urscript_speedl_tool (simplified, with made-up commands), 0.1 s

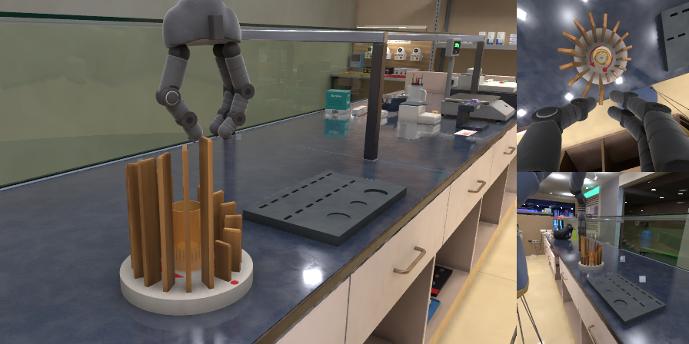R -72 130 684, 4 100 2, 84 -5 54, 19, tips 0 -22 176, 15 20 178, -15 20 178. Base. Camera 423, 0 28 96, 100 -2 0

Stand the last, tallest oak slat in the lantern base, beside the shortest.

speedl(in_tool([0.003, 0.002, -0.098, 0.00, 0.00, 0.00]), a=5)
rq_move(219)
set_thumb([0.000, 0.000, 0.000])
set_index([0.000, 0.000, 0.000])
set_middle([0.000, 0.000, 0.000])
set_base([0.000, 0.000, 0.00])
